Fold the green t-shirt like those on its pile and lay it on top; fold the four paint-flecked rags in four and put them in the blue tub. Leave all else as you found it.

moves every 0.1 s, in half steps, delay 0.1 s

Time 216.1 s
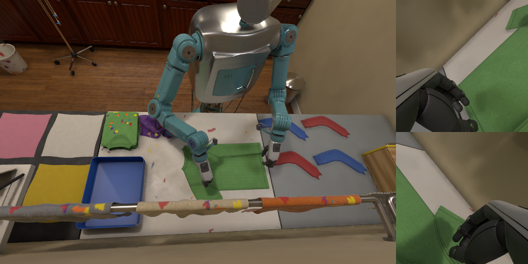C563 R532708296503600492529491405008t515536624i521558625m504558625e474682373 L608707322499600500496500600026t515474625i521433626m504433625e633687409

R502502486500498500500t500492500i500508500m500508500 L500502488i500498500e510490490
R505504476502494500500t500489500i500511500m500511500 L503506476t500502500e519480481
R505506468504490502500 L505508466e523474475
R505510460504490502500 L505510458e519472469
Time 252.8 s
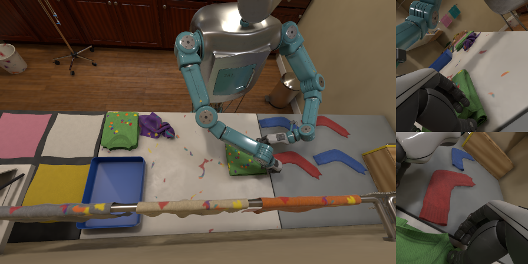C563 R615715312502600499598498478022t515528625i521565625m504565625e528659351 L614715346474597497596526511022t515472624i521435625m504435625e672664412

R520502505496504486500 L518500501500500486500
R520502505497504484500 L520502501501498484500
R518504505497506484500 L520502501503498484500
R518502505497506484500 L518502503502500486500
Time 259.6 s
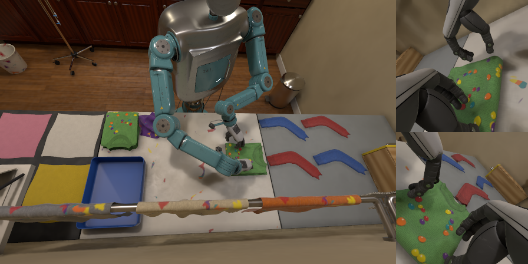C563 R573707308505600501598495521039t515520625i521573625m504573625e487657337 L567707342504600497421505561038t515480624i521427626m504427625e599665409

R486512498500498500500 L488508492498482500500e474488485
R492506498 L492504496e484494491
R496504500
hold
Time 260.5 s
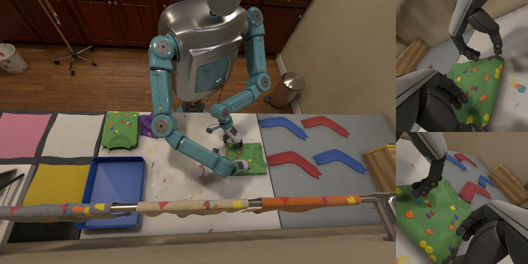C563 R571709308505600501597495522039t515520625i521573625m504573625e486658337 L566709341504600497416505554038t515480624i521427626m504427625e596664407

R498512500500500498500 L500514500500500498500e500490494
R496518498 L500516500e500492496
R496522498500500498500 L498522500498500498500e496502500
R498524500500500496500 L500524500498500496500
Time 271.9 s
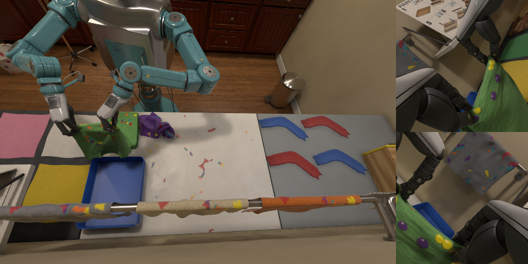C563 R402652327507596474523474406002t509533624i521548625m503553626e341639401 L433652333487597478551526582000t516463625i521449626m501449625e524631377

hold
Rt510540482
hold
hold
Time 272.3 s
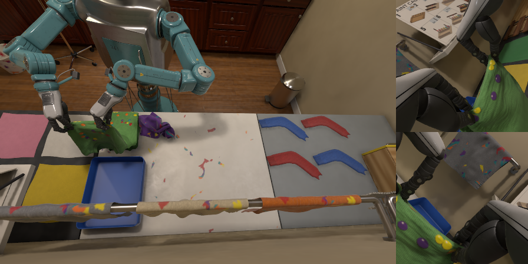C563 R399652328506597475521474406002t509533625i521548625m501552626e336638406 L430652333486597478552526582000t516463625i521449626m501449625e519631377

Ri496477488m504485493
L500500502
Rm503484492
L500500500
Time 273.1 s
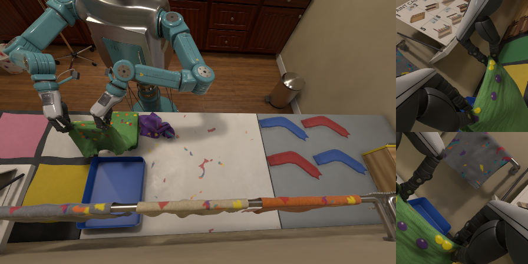C563 R398652329506597475521474406002t510533625i522547625m506553627e336638406 L430652334486597478552526581000t516463625i521449626m501449625e519631377

hold
hold
hold
hold
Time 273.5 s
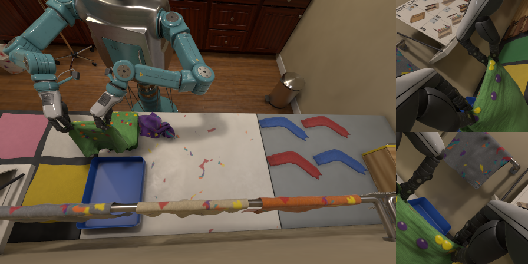C563 R398652329506597475521474406002t510533625i522547625m506553627e336638406 L429652334486597478552526581000t516463625i521449626m501449625e519631377

hold
hold
hold
hold
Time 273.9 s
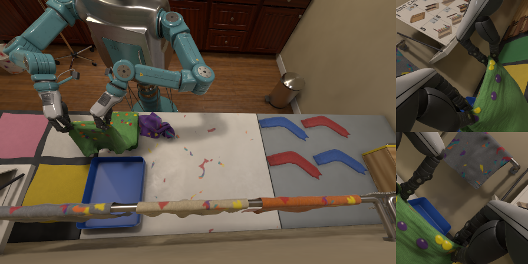C563 R398652329506597475521474406002t510533625i522547625m506553627e336638406 L429652334486597478552526581000t516463625i521449626m501449625e519631377

hold
hold
hold
hold
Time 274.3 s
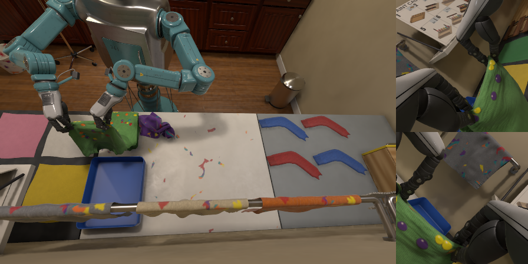C563 R398652329506597475521474406002t510533625i522547625m506553627e336638406 L429652334486597478552526581000t516463625i521449626m501449625e519631377

hold
hold
hold
hold
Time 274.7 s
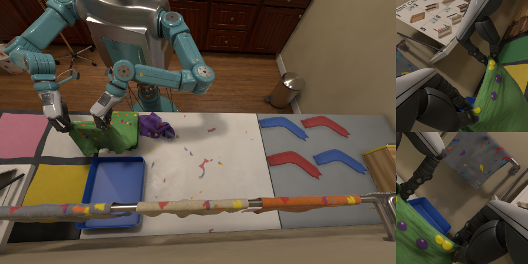C563 R398652329506597475521474406002t510533625i522547625m506553627e336638406 L429652334486597478552526581000t516463625i521449626m501449625e519631377

hold
hold
hold
hold
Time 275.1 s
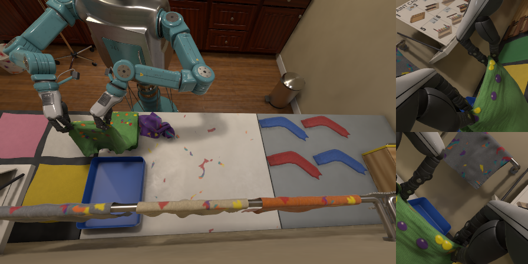C563 R398652329506597475521474406002t510533625i522547625m506553627e336638406 L429652334486597478552526581000t516463625i521449626m501449625e519631377

hold
R506506500 L506508500
R510514500 L510514500
R514520502 L514518502
R514520502 L516518505
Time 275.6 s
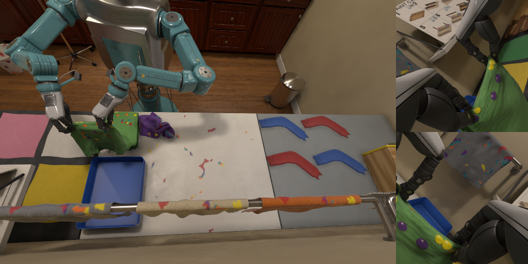C563 R399654329506597475521474406002t510533625i522547625m506553627e337639406 L431654334486597478552526582000t516463625i521449626m501449625e520632378

R514522504 L516522505
R514522504 L514524504
R512524504 L510524504
R508524506 L508524506
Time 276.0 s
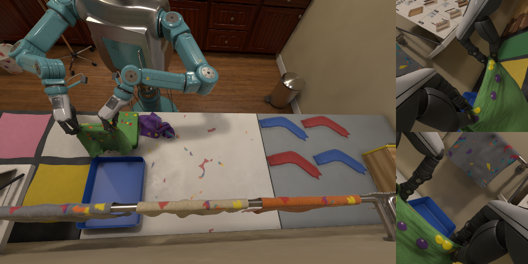C563 R403659330506597475521474406002t510533625i522547625m506553627e338643406 L434659335486597478552526581000t516463625i521449626m501449625e524635380

R504524508 L506524508
R502524512 L502524510
R499526516 L499526516498500500500
R497526520498500500500 L499526520
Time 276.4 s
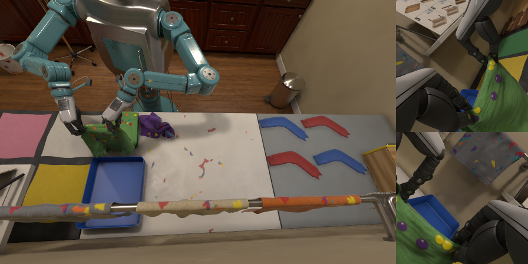C563 R403664332506596474521474406002t510533625i522547625m506553627e338646408 L435664337486596478552526581000t516463625i521449626m501449625e525638381

R497526526 L499526526498500502500
R497526530498500500500 L499526528
R499526530498500500500 L499526532498500502500
R497528530498500500500 L499526532
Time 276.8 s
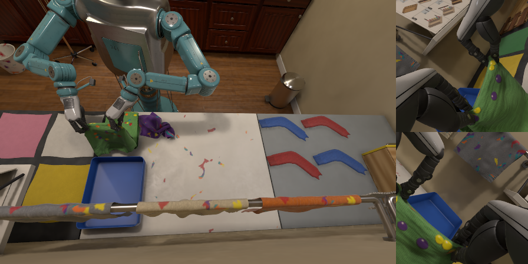C563 R403670338506596473521472406002t510533625i522547625m506553627e335651411 L434670343485596476551528581000t516463625i521449626m501449625e527641383

R497528530498500500500 L499528530498500502500
R499528530 L499530530
R499530530498500500500e483516519 L499530530498500500500e504514506
R499530528 L499530528498500500500e504514506
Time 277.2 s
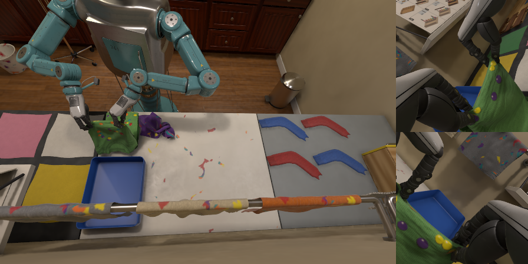C563 R403675343506596471521471407002t510533625i522547625m506553627e332654414 L434675348484596475551530581000t516463625i521449626m501449625e528644385

R497530528498498498500 L499530528498500502500e504516508
R497530528498498498500 L499530528
R497530530498500500500 L499530528
R499530530498500500500 L497530528498500500500
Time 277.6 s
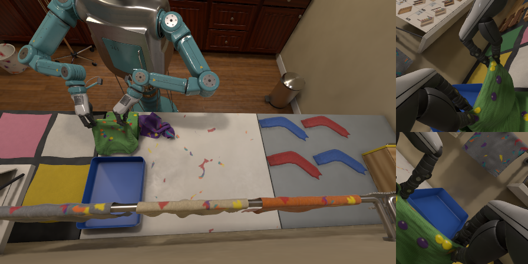C563 R402682350507595469521469407002t510533625i522547625m506553627e329659419 L434682355483595474551531580000t516463625i521449626m501449625e528649387

R499530528 L499530530
R499530528 L499530530
R499530528 L499530528500500502500
R499530528498500500500 L497528526
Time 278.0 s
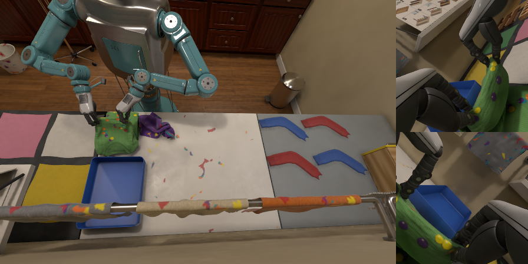C563 R402687355507595469521468408002t510533625i522547625m506553627e328663423 L433687360483595473551532580000t516463625i521449626m501449625e528653388

R499528526 L497528526
R499528526500500500500 L497528526
R499528526 L499530526
R499528526502500500500 L499528526500500498500
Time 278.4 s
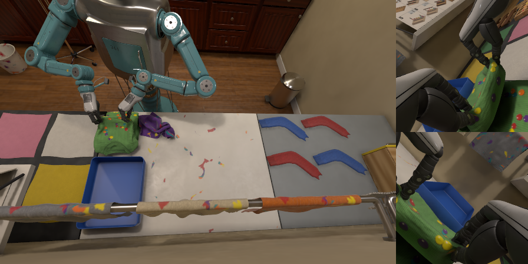C563 R402694361507595468521468408002t510533625i522547625m506553627e326668428 L433694366482595473550532580000t516463625i521449626m501449625e527659391

R499526524e493506516 L499526526
R499526524 L497526524
R499524524502500500500 L497524522502500500500
R499524524 L499524522
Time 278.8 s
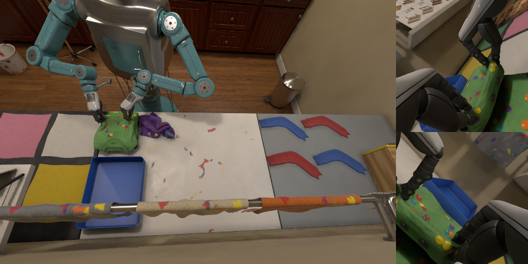C563 R402699367507595469521468407002t510533625i522547625m506553627e325669432 L432699372483595473551532580000t516463625i521449626m501449625e526663393

R497522522502500502500 L499522522502500498500
R499522520502500502500 L497520522e494510502
R499520520 L497518520502502498500
R499518518502500500500 L497518518
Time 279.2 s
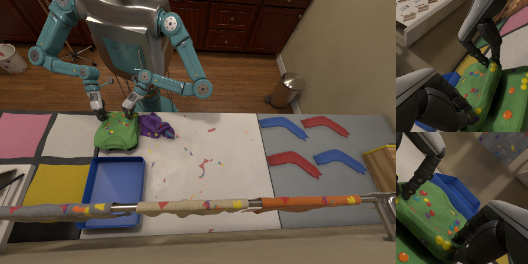C563 R401704371506595470521470407002t510533625i522547625m506553627e325672435 L432704376484595474551530580000t516463625i521449626m501449625e525665394

R499516518504500500500 L497518518502500498500
R499516516 L497516516
R499514516504500500500 L498514514504500498500
R500514514 L498512514
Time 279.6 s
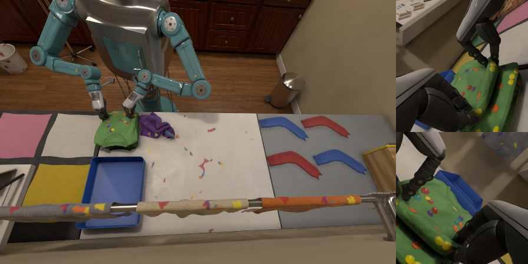C563 R401707374506596472521471407002t510533625i522547625m506553627e324673437 L432707379485596475551529581000t516463625i521449626m501449625e524667395

R500510510 L500508510
hold
hold
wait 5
R500504506504498502500t509539483i496479489m499485492 L502502504504500498500t503465483i498524488
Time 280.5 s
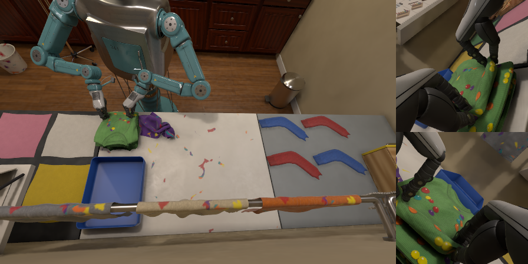C563 R401707375506596472521472406002t510533625i522547625m506553627e324673438 L432708380485596476552528581000t516463625i521449626m501449625e524668396

R500504508506498502500t507525491i498492495m499495495 L504502506506500496500t502479491i499511495m503503497
R498502510508500502500t505502498i500512500m498512499 L504500506506500496500t500502498i500491500m503488500
R498500508508500500500t505489500i500521501m497513498 L504498508508500496500t499514499i500486499m502482500
R498498508508500500500t505486500i500519501m498517499 L504498506508500494500t499518500i500481499m501481500
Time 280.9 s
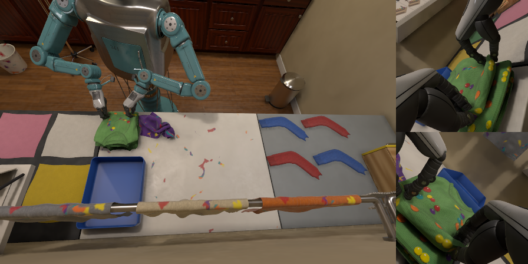C563 R401707377505597477521476405012t513533624i522558625m505562626e324673437 L432708382487597481552523582009t516465623i521441626m504439625e524668395

R498496506506500502500t504485500i499518499m499513499 L504496504506500494500t499516501i500482498
R498496506506500502500t501494500i499509499m499506500 L504496504506500496500t500506501i500491500m500495501
R498496506506500502500t500499500i500502499 L504496506506500496500i500499500m500500501
R500494506506500500500t499502500 L504498506506500496500
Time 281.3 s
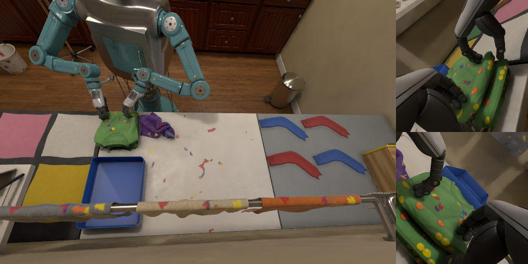C563 R400707379504598480522480404038t516520624i521574625m504573625e324672437 L433707383490598485553518583038t515479624i521426625m504427625e523667394

R500492506506500500500m500499500 L504494504506500496500t500499500
R498480502506498502500i500499500 L504482494508502494500
R498464498508496502500e497474472 L505470482510502492500
R496454492510494502500 L507460474512504492500
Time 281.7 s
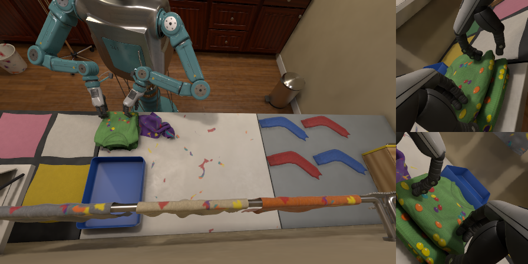C563 R400704380504599485523484404035t515522624i521572625m504572625e324671435 L434704383494599490554512583035t515478624i521428625m504428626e523666393

R492450488512492502500 L509456468514506490500
R490458488508488502500 L513458464512508492500e513448476
R487468484504486502500 L517464463508508494500
R483478479502482500500 L523472459504510496500
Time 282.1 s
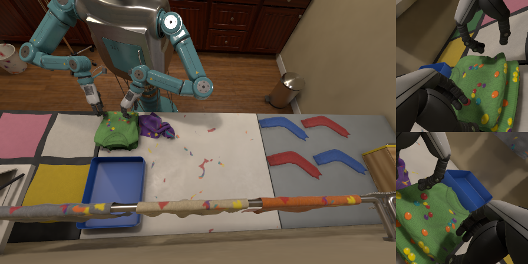C563 R398694377503600491531491405034t515522624i521572625m504572625e321662429 L437695376500600499559501581035t515478624i521428625m504428626e525654387

R479484475502478500500 L527478455502512500500
R471488469500476500500 L534484453500514500500
R467488465500474500500 L540486451500516500500
R463490463500470500500 L544488451500518500500
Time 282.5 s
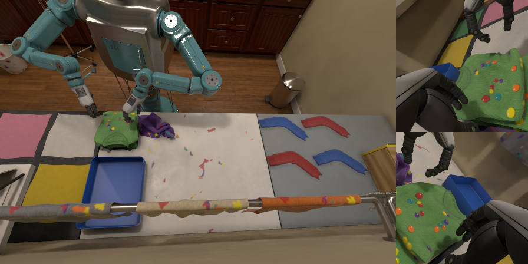C563 R393691372504600492545492411034t515522624i521572625m504572625e317658430 L443692367500600500565500576035t515478624i521428625m504428626e531649389

R461492459500468500500 L546490451500518502500
R459494459500470500500 L545492455500518500500
R461496459500472500500 L545494457498518500500
R465498463500472498500 L541498461498516500500
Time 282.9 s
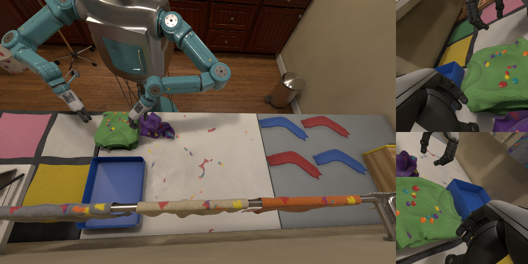C563 R385690362505600494565492424034t515522624i521572625m504572625e312650431 L453689357500600500576500565035t515478624i521428625m504428626e541641395

R471498469500476498500 L535500467500514500500
R481498481498486500500 L521500481
hold
hold
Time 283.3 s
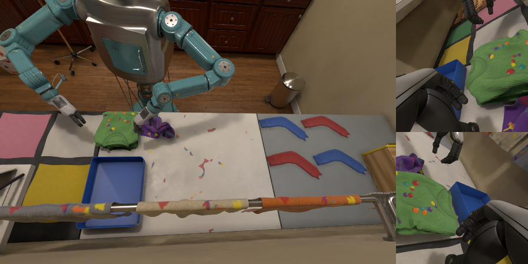C563 R380689358507600494573491432034t515522624i521572625m504572625e312649430 L458689352500600500580500560035t515478624i521428625m504428626e544640397

L500500500
hold
R500502496502504500500t500495500i500504500m500505500 L500500500500494500500t500505500i500496501m500495500
R502502490502514502500 L498502500500482500500
R502504486504522504500 L496504498500472500500t500504500i500496500
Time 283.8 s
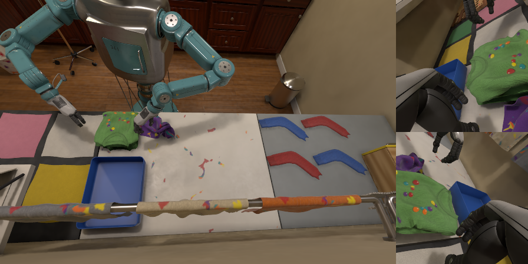C563 R380689358506600495571492430038t515520624i521574625m504574625e313649430 L458689352500600500578500563039t515480624i521426626m504426626e543640397

R503506484504526504500e511496484 L494506498500466500500
R503510480504530504500 L494508496500462500500
R503514480504532504500 L494512498500460500500e482512485
R505520480504532502500 L494518498500460500500e480514485
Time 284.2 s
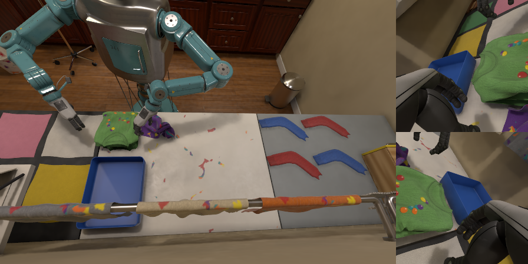C563 R381691354502600497556496417044t515518624i521576625m504577625e315649426 L457691351500600500559500580044t515482624i521424625m504424626e541643395

R505524482504530502500 L492522498500462500500
R505526484504528502500 L492524498500464500500
R504530486504526502500 L492528498500466500500
R504532488502524502500 L492530498500470500500
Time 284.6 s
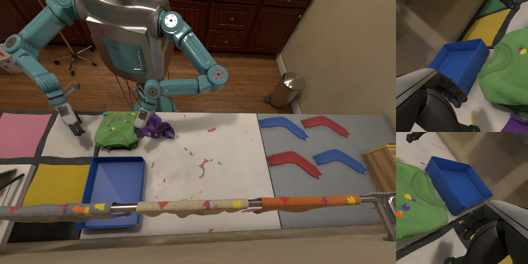C563 R382696351501600500537500407044t515518624i521576625m504577625e320653423 L456695351500600500536500593044t515482624i521424625m504423626e535647392

R506532490500520500500 L492532500500474500500
R506534492500518500500 L492534500500478500500
R506538496500516500500 L492540500498480500500
R506538496498512500500 L492542500500484500500
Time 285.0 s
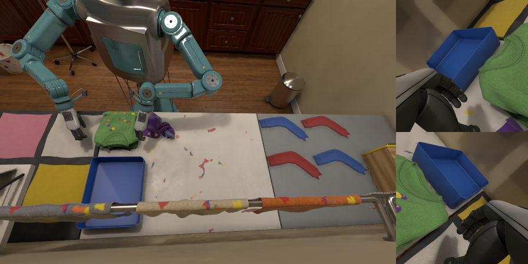C563 R383703349500600501523501403044t515518624i521576625m504577625e324657422 L454702351500600500518500598044t515482624i521424625m504423626e530653390

R506536498498508500500 L492538500500490500500
R510524498500506500500 L494528500500494498500
R514512500 L490514500
R518502501 L488504500
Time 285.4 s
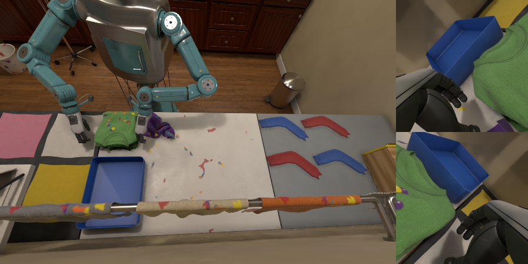C563 R385709348500600500517500402044t515518624i521576625m504577625e327660422 L452709351500600500511500599044t515482624i521424625m504423626e527657390

R520500501 L486500500
R520500501 L486498500
R520500501 L488500500
R520500501 L488500500e490498492
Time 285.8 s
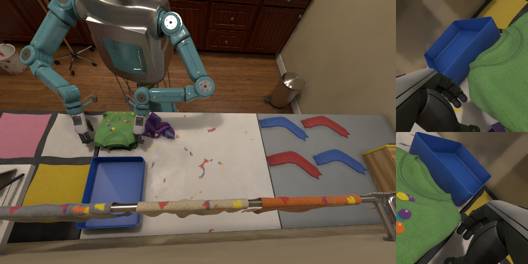C563 R389710348500600500517500402044t515518624i521576625m504577625e329661421 L450709351500600500511500599044t515482624i521424625m504423626e524658389

R520498501 L488500500
R522498501 L486500500
R520500501e510496488 L486500500
R520500501 L488500500
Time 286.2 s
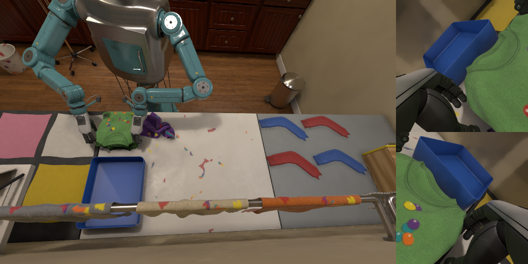C563 R392709349500600500517500402044t515518624i521576625m504577625e331662419 L447709350501600500511500599044t515482624i521424625m504423626e523658388

R520498501 L488500500
R520500501 L488500500
R520502501i500501501 L486500500
R518502501 L490500500
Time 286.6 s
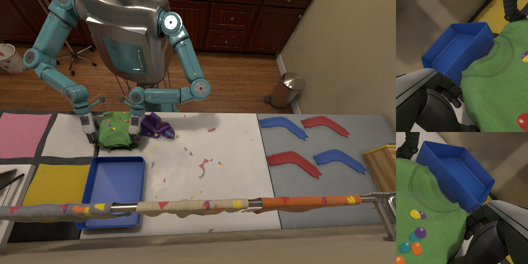C563 R397709349500600500517500401044t515518624i521576625m504577625e334662417 L444709350500600500511500599044t515482624i521424625m504423626e520659387

L494500500
hold
R500502502 L500500500
Ri501499500
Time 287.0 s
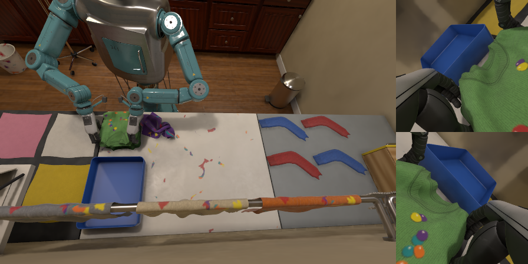C563 R399709349500600500517500401045t515517624i521577626m504577625e335662417 L443709350500600500511500599044t515482624i521424625m504423626e519660386

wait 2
R484498499 L516496501
R466496499500498500500 L530492501500504500500
R456492499500494500500 L540488501500508500500
R456488499500492500500 L542484501500510500500
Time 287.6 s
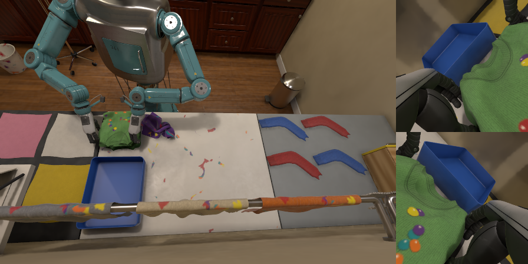C563 R394709349500600500518500402044t515517624i522576626m504577625e331661419 L447708350500600500513500599044t515482624i521424625m504423626e524657388

R458482499500490500500 L546482500500512500500
R464478501498486500500 L548480500500516500500
R468474505498480500500 L550476500500520500500
R472470509498474500500 L550474498500524500500e557452530
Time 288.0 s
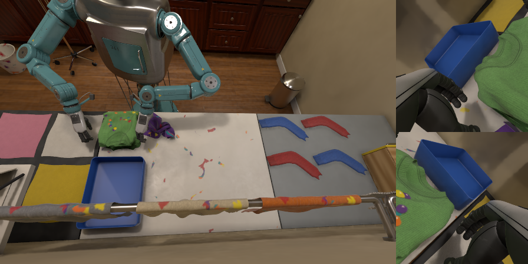C563 R387706349500600500525499403044t515517624i522576626m504577625e326658421 L456705351500600500521500598044t515482624i521424625m504423626e533653392

R474464511498470500500 L548474496500526500500
R478462513496466498500 L544472495502528500500
R481462515496464498500 L540472495502532500500
R487462516498464498500 L536470493500532500500
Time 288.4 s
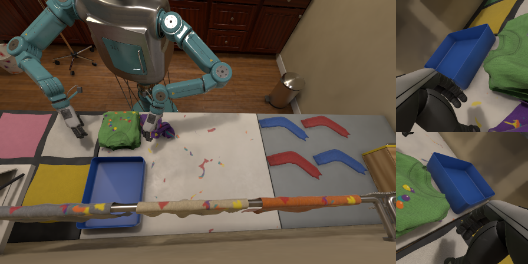C563 R381698351501600497548497412044t515517624i522576626m504577625e317652426 L467699350500600500541500591044t515482624i521424625m504423626e546642400

R493464516498468498500 L532472491500532500500
R496470514498472498500 L528472491500532500500
R498482508500482498500e492482502 L522474493500530502500
L516478495500524500500
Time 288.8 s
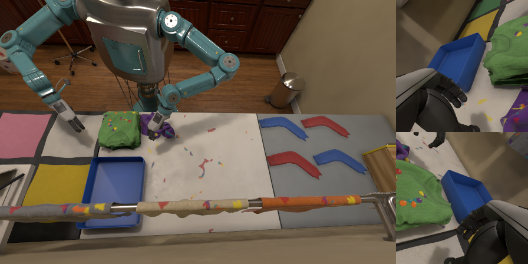C563 R379691354504600496566494425044t515517624i522576626m504577625e314647428 L473693348500600500561500579044t515482624i521424625m504423626e551636405

L508488496500514500500
hold
hold
hold
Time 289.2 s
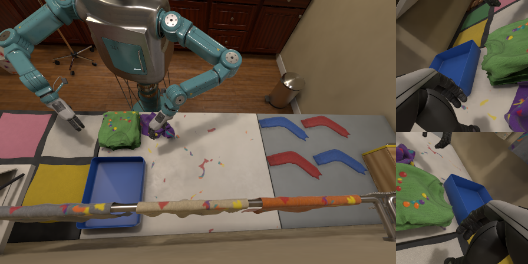C563 R380691354504600496567495426044t515517624i522576626m504577625e314647427 L475690348500600500568500573044t515482624i521424625m504423626e551635406

hold
hold
L502502500
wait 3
B503501505
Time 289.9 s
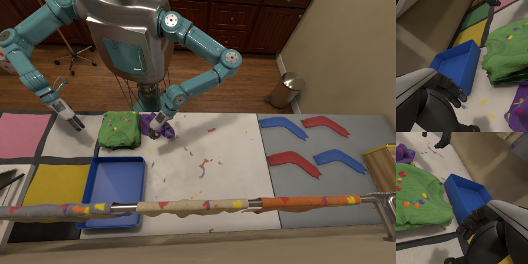C563 R380691354504600496567495426044t515517624i522576626m504577625e314647427 L475691348500600500568500573044t515482624i521424625m504423626e551635406

B512503518
L500502498 B523506536
B533509551
B538511559
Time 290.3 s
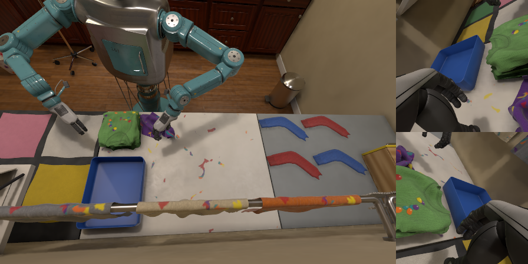C563 R389690344504600497572495431044t515517624i522576626m504577625e319647407 L484691344500600500562500578044t515482624i521424625m504423626e558635409

B538511558
L500500502 B532509550
B522506536
R498498502498500500500 B510503517
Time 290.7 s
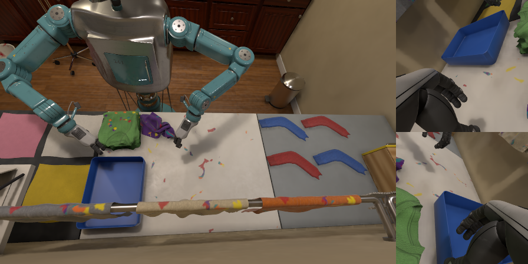C563 R413691322504600498583495444044t515517624i522576626m504577625e332647376 L507691338500600500548500587044t515482624i521424625m504423626e568635414

hold
hold
hold
hold
